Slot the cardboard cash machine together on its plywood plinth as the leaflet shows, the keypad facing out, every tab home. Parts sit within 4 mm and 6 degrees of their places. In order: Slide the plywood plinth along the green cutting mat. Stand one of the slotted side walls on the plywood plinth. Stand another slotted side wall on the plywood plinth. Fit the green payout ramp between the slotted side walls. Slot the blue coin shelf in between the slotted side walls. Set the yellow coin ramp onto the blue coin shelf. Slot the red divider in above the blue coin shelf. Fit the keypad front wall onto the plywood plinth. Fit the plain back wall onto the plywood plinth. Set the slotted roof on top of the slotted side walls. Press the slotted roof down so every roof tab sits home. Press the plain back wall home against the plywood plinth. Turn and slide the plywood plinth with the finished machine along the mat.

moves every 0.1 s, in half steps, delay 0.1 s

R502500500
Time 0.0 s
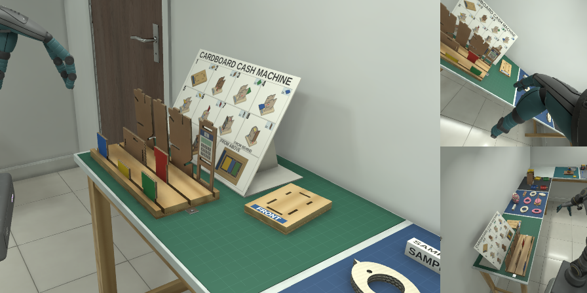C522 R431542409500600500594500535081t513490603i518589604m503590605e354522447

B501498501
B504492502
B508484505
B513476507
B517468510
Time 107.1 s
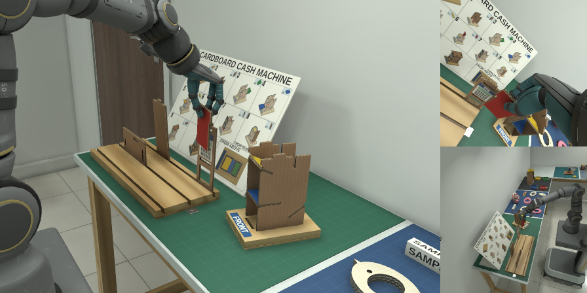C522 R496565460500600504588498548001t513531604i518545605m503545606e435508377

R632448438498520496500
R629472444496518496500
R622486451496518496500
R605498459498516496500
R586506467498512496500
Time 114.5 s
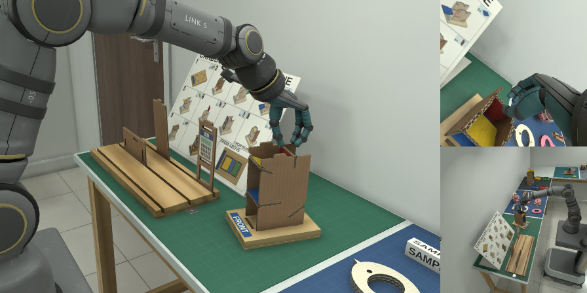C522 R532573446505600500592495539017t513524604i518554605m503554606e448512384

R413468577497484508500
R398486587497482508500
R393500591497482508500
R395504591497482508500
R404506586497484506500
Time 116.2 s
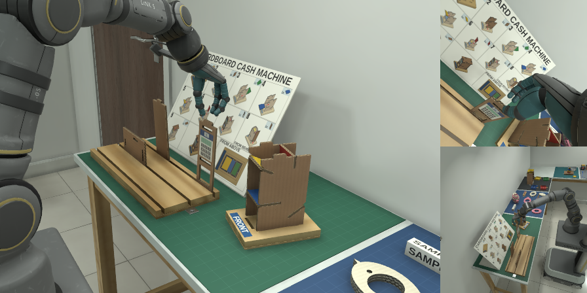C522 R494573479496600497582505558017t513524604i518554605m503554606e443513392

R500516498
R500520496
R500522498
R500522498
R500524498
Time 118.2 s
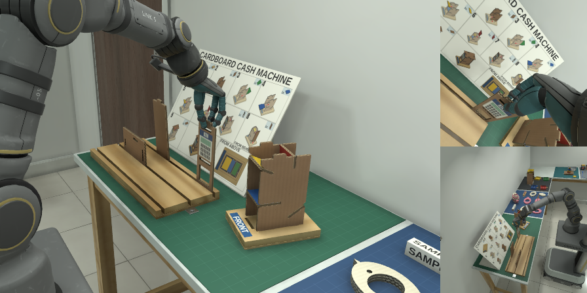C522 R493580478496600497581505558003t513529605i518545606m503545606e443514393

hold
hold
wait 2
R502496500
R502484498
R503470494
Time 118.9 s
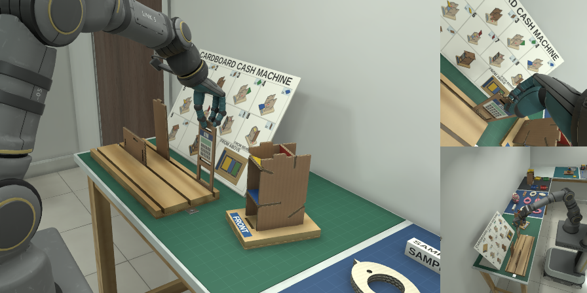C522 R493580478496600497581505558003t513530604i517546605m503545606e443514393

R511462475502506500500
R520462450502512498500
R535472417502520496500
R544484392503524494500
R552494377503526492500
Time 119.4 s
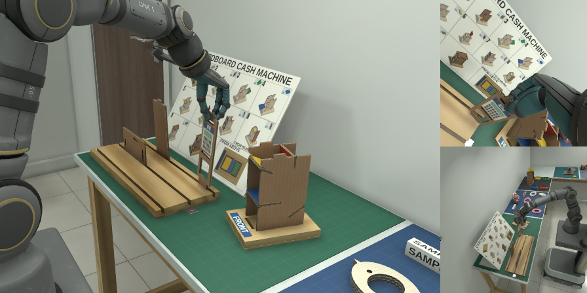C522 R497574470497600498585503552002t513531604i517546605m503545606e440510385

R552498373503526492500
R549498381503524492500
R546500392503524494500
R544502412503520494500
R542506434500516496500
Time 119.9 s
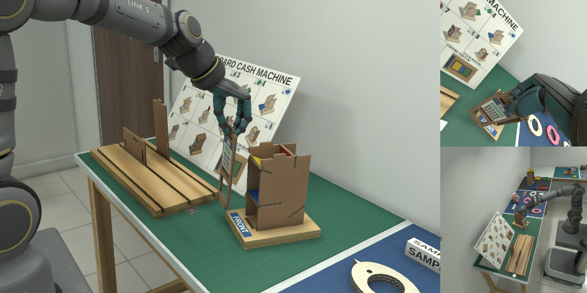C522 R507573445503600501593497536002t513531604i517546605m503545606e434507374

R540510462500510498500
R534512486
R524510499
Rt499503500
hold
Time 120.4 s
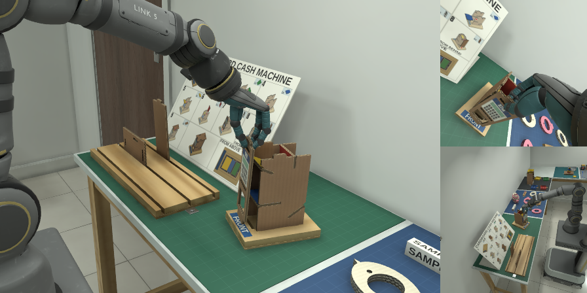C522 R514575439504600501595496531002t513531604i517546605m503545606e435508374

hold
hold
R502500500498494500500
R504502502498488500500
R506502503496484500500
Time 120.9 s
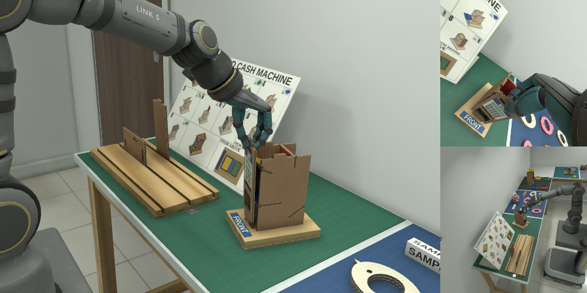C522 R515575439504600501595496532003t512530605i517546605m503545606e435508375

R508502503496484500500
R506502501498488500500
R506502501
hold
R502502500
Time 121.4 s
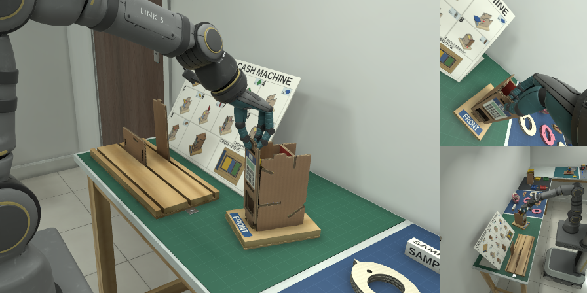C522 R516576439504600500591496540003t512530605i517546605m503545606e436508375

R502504500
R502506500
R502506500
R502506498
R500508498
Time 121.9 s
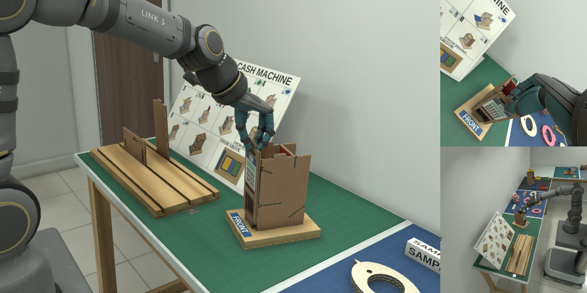C522 R516577440504600500591496540003t512530605i517546605m503545606e436508375

R500508498
hold
hold
R502502500
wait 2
Rt500505498i500497499
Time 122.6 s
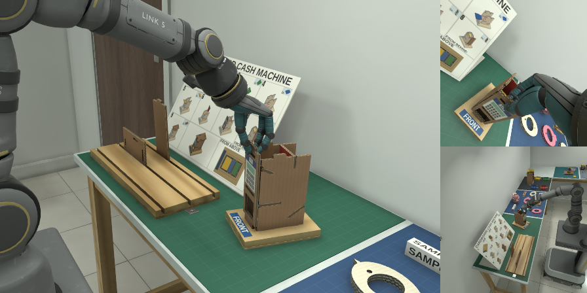C522 R516578439504600500591496540002t512531605i517546605m503545606e437508376

Rt501511496i500494498m500496498
R504504500500500502500t502517493i500490496m501494497
R506506501t502519492i499488495m501493496
R506508501500500504500
R504510500
R504510500
R502512500
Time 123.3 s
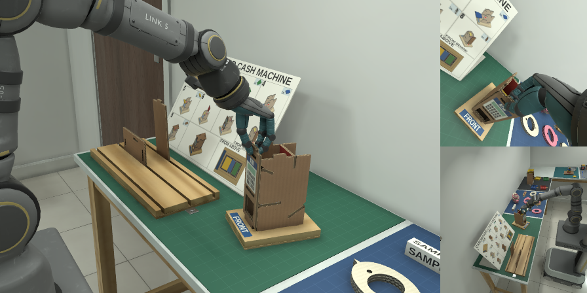C522 R516579440503600500591498540000t513532604i516545605m504544605e438508377

R502512498
R502514498
hold
hold
hold
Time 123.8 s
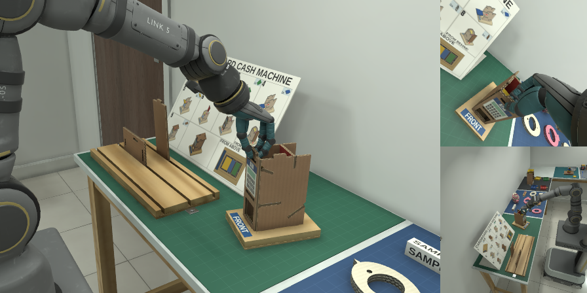C522 R516581440502600500591498540000t513532604i516545605m504544605e438508377

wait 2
R502500500t501514495i500492497m500495498
Rt500505498i500497499m500498499
Rt500499500i500501500m500501500
Rt500499500i500501500m500501500
Rt500499500i500502500m500502500
Rt500498500i500502500m500503500
Rt500495500i500506500m500507500
Rt500494500m500508500
Rt500496500i501505500m500506500
